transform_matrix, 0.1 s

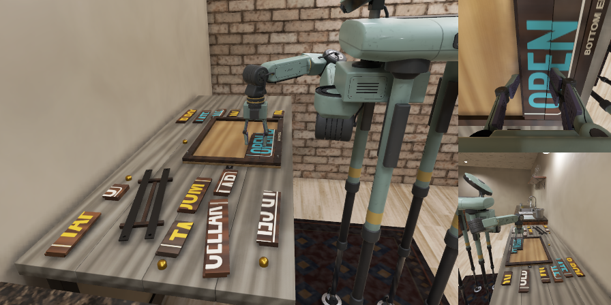R 485 -108 41, 0 0 -100, -100 1 0, 56. Base. Camera 385 924 479, 18 -89 -42, -98 -18 -4
matrix: -0.008 -1.000 0.000 0.485 -1.000 0.008 0.000 -0.108 0.000 0.000 -1.000 0.041; gripper: 0.056
base: 0.000 0.000 0.000

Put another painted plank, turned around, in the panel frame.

matrix: -0.007 -1.000 0.000 0.485 -1.000 0.007 0.000 -0.108 0.000 0.000 -1.000 0.041; gripper: 0.064
